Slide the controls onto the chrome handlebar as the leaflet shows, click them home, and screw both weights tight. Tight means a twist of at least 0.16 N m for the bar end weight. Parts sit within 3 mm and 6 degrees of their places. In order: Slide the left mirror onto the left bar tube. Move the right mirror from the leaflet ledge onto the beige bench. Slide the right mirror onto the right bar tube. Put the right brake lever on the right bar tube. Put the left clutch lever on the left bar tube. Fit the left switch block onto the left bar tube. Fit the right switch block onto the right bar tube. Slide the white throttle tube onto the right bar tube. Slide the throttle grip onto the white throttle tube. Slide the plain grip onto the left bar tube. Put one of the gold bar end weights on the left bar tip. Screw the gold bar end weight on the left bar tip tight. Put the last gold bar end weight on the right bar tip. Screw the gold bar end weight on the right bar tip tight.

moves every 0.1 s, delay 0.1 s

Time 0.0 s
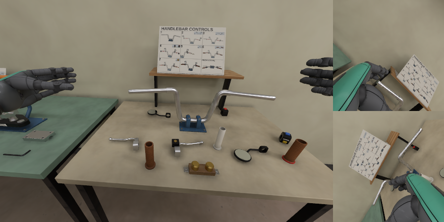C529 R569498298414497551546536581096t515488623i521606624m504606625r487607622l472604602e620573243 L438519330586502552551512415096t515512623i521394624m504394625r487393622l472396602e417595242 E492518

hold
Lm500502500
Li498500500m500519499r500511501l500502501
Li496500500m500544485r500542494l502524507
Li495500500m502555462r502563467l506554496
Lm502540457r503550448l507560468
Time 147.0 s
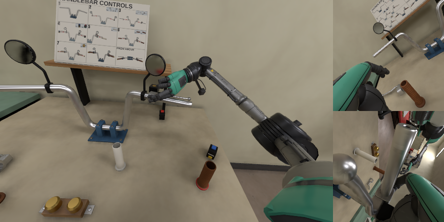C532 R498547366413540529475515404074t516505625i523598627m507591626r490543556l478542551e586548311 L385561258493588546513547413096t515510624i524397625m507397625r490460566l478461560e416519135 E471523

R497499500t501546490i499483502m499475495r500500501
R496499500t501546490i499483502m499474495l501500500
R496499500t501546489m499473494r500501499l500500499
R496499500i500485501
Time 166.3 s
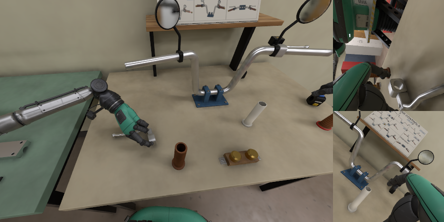C548 R613555302486589544473454584093t515493625i524600625m506601625r490540566l479539560e618521178 L483600312563577514469508595080t515499626i523407628m506403625r490460565l479461559e393550269 E503537

L506511501r500500501
hold
L500500500
Li500498499
Lt500497500m500502500
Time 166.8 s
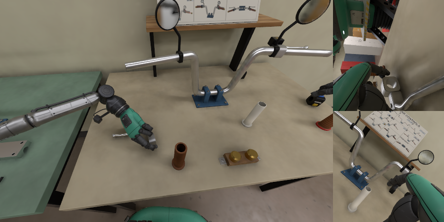C548 R613555302486589544473454584093t515493625i524600625m506601625r490540566l479539560e618521179 L485604313563577515469508595094t515508624i524400626m506398625r490460566l479461560e395552271 E503537

Lt500495500i500500499m500505500
Li500499499
Lt500496500i500496499m500505500
Lt500495500i501493498m500505500
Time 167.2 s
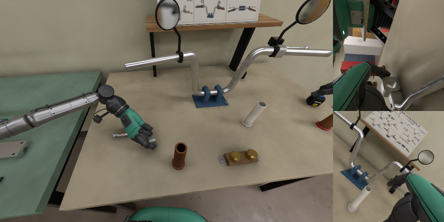C548 R613555302486589544473453584093t515493625i524600625m506601625r490540566l479539560e618521179 L485604313563577515468508595085t515503624i523404627m506403625r490460566l479461560e395552271 E503537

Lt500495500m500505500
Lt500496500m500505500
Lt500496500i500497499m500505500
Lt500496500m500505500
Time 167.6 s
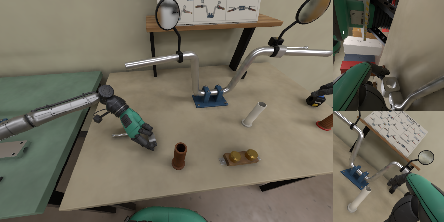C548 R613555302486589544473453584093t515493625i524600625m506601625r490540566l479539560e618521179 L485604313563577515468507595079t515497625i524399626m506409625r490460566l479461560e395552271 E503537

Lt500495500i499500500m500502500
Lt500483500i500507502m500508499r500500498l500500498
Lt501470497i499513503m500514498r500500497
Lt501467496i499514503m500518497r500500497l501500497
Lt502468495i499512501m500521496r500500497
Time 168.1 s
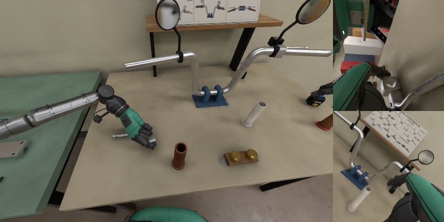C548 R613555302486589544473454584093t515493625i524600625m506601625r490540566l479539560e618521179 L485604313563577515469507595071t516493625i523405627m506409625r490460564l478461558e395552271 E503537

Lm500522496r500500497l501499498
Li500508501r500500497l501500498
Lt501468495r500500497l500500498
hold
Lr500499497l500500498
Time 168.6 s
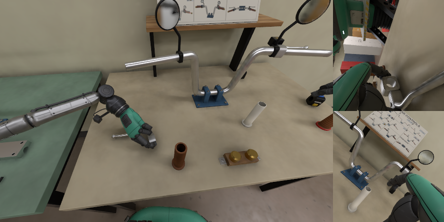C548 R613555302486589544473453584093t515493625i524600625m506601625r490540566l479539560e618521179 L485604313563577515468507595069t516492625i524407628m506409625r490460559l479460554e395552271 E503537

L500500499
Ll500499498
hold
Lm500522497r500499499l500499499
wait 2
L501485499r499499499l500499499
L501468500
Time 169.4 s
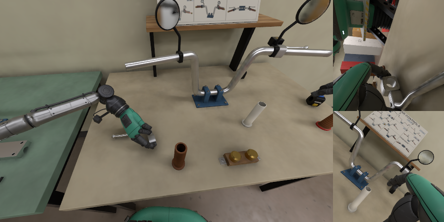C548 R613555302486589544473453584093t515493625i524600625m506601625r490540566l479539560e618521179 L485604313563577515469507595069t516492625i524407628m506409625r490458557l478459552e395552271 E503537

L498451505
L494444511500499499500e497481504
L483444521500498499500e497480504
L471450530e499482505
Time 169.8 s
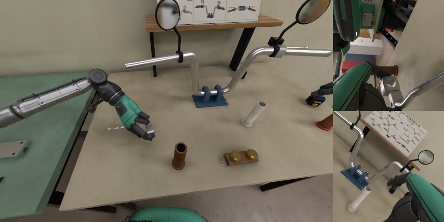C548 R613555302486589544473453584093t515493625i524600625m506601625r490540566l479539560e618521179 L485587315563576515468507594069t516492625i524407628m506409625r490458556l478458551e393547272 E503537

L460458536500498499500e501486506
L456462537e503487507
L454462533500499500500e505485509
L456458529e507483511
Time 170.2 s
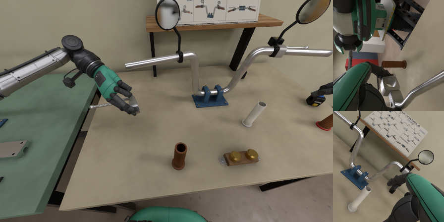C548 R613555302486589544473454584093t515493625i524600625m506601625r490540566l479539560e618521179 L470569328564575517466508594069t516492625i524407628m506409625r490458556l478458551e393540274 E503537

L466454528500500501500e513481517
L479455528
L498466527
L512481523
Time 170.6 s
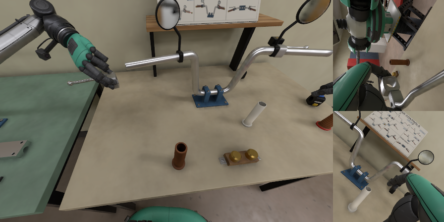C548 R613555302486589544473454584093t515493625i524600625m506601625r490540566l479539560e618521179 L456551340564575517466508593069t516492625i524407628m506409625r490458556l478458551e399533280 E503537

L513493514
L506498505
hold
hold
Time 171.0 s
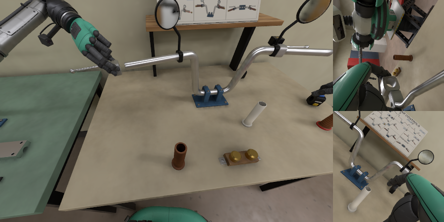C548 R613555302486589544473454584093t515493625i524600625m506601625r490540566l479539560e618521178 L459546346563576516466508593069t516492625i524407628m506409625r490458556l478458551e406530286 E503537

L505498502502500504500
L510497504504501506500
L509496504t499468495i499507501r500499500
L503499501501500502500
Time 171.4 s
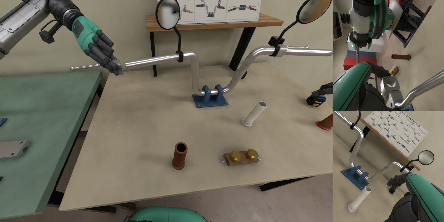C548 R613555302486589544473454584093t515493625i524600625m506601625r490540566l479539560e618521178 L461545347560578518466504594069t516492625i524407628m506409625r490458556l478458551e407529287 E503537

L500499500
hold
hold
L501500500500500499500
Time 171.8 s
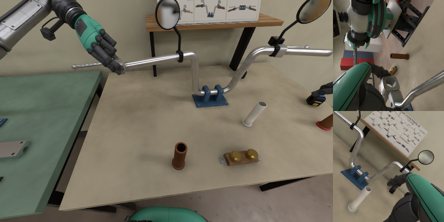C548 R613555302486589544473454584093t515493625i524600625m506601625r490540566l479539560e618521178 L462545348559579519466503594069t516492625i524407628m506409625r490457556l478458551e408528287 E503537

L502500500
L503500501
L505499501
L506499502
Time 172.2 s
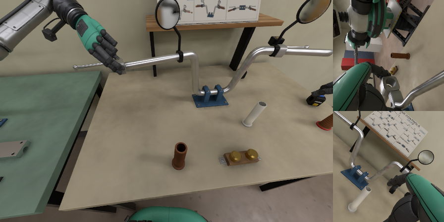C548 R613555302486589544473454584093t515493625i524600625m506601625r490540566l479539560e618521178 L463545348559578519466503594069t516492625i524407628m506409625r490457556l478458551e408529288 E503537

L505499502
L505499502
L505499502
L505499502
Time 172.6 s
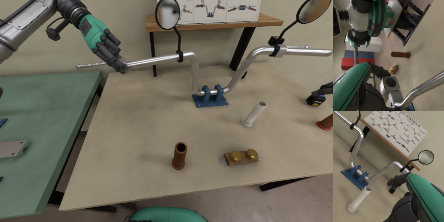C548 R613555302486589544473453584093t515493625i524600625m506601625r490540566l479539560e618521179 L465545349559578519466503594069t516492625i524407628m506409625r490457556l478458551e410528289 E503537

L505499502
L505499502
L505499502
L504499501
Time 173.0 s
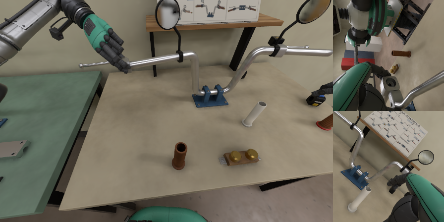C548 R613555302486589544473453584093t515493625i524600625m506601625r490540566l479539560e618521179 L467545350559578519466503594069t516492625i524407628m506409625r490457556l478458551e411528290 E503537

hold
hold
hold
L510500503501501496500t499471496i499505501m500518498
L521501507502501492500t498476497i499502500m500516499e509502504
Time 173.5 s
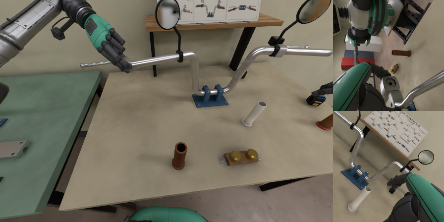C548 R613555302486589544473454584093t515493625i524600625m506601625r490540566l479539560e618521178 L468545350560578519466503594069t516492625i524407628m506409625r490457556l478458551e412528290 E503537

L525501509504500488500t498480498i499501500m500514499e507506504
L524501509506499484500t498482498i500501500m500513499e502511501
L524502508506499482500t498484499i500499500e501516500
L525502508506500482500t497486499m500513499e504516501
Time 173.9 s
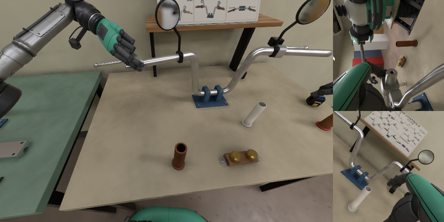C548 R613556302486589544473454584093t515493625i524600625m506601625r490540566l479539560e618521179 L478546354573564523466504594070t516492625i523405627m506408626r490457556l478458551e414531291 E503537

L529502510505500486500t497487499m500514499e511512505
L532500511504500491500e518506508
L534499512502500496500t498488500e525500510
L534499512i500501500e529496510
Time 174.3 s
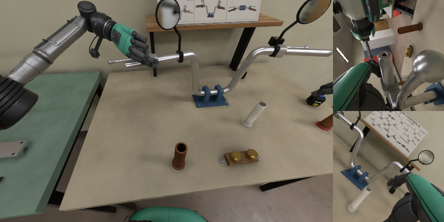C548 R613555302486589544473454584093t515493625i524600625m506601625r490540566l479539560e618521179 L491546358583549527467504594072t516492625i524404627m507408626r490457556l478458551e419536293 E503537

L532499511e529494510
L528499509e526493508
L517499506i500501500m499511499
Lt498487499
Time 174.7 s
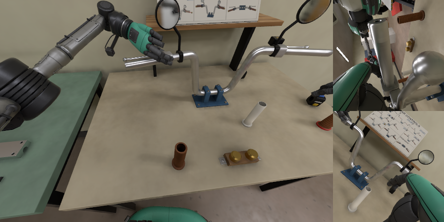C548 R613555302486589544473454584093t515493625i524600625m506601625r490540566l479539560e618521178 L503546363583549527467504594072t516493625i523405627m507409626r490457556l478458551e431533297 E503537

hold
L500499499
Lt498483499i500503501m500513499
L501499500t499468495i499511501m499521496r500501501l501501501
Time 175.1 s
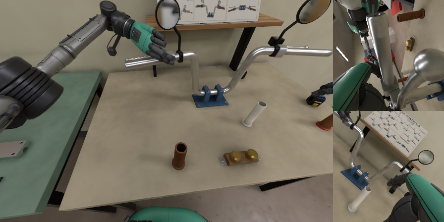C548 R613555302486589544473454584093t515493625i524600625m506601625r490540566l479539560e618521178 L503546363583549527467504594071t516493625i523405627m507409626r490457556l478458551e432533298 E503537

L503499501t501456489i499518501m499527494
L504499501t501456489
L504498501t501455488i499516500m499529494r500499499l500499499
L504498501
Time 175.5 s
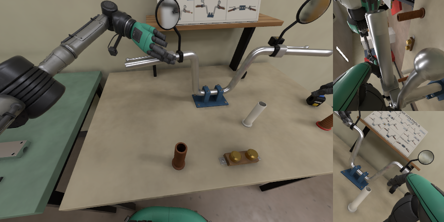C548 R613555302486589544473454584093t515493625i524600625m506601625r490540566l479539560e618521178 L504546363583549527467504594068t516492625i523409628m507409626r490458557l478459552e433533298 E503537

L504499501
hold
hold
hold
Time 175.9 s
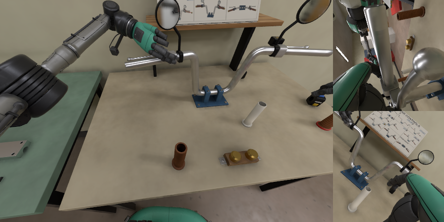C548 R613555302486589544473454584093t515493625i524600625m506601625r490540566l479539560e618521178 L505546364583549527467503594068t516492625i523409627m506409626r490457556l478458551e435532298 E503537

L501498499
L502498500501500500500
L504498500502500500500
L505498501
L505498501
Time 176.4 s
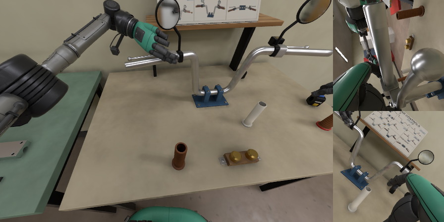C548 R613555302486589544473454584093t515493625i524600625m506601625r490540566l479539560e618521178 L506546364583549528467502594068t516492625i523409627m506409626r490457556l478458551e435532298 E503537

L505498501
L505498501
L506499501
L508499502
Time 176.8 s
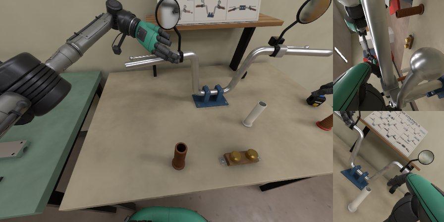C548 R613555302486589544473454584093t515493625i524600625m506601625r490540566l479539560e618521178 L508546365583549528467502594068t517491625i523409627m507409626r490457556l478458551e438532299 E503537

L509499503
L511499503t498456489
L512499503
L514499504t501455488i498517501m499527494
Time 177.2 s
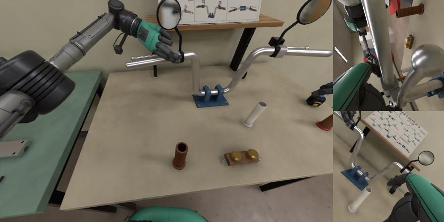C548 R613555302486589544473453584093t515493625i524600625m506601625r490540566l479539560e619521179 L509546365583549528467502595068t518491625i524408627m507409626r490457556l478458551e441531299 E503537

L516499504
L517499505
L503500500 B500500500
hold
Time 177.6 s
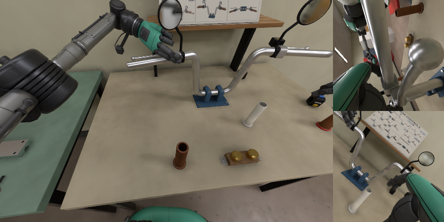C548 R613555302487588545473453584093t515493625i524600625m506601625r490540566l479539560e620521179 L510545366583548528467501595068t521489624i525406627m509407625r490457556l478458551e441531300 E503537

hold
hold
hold
hold
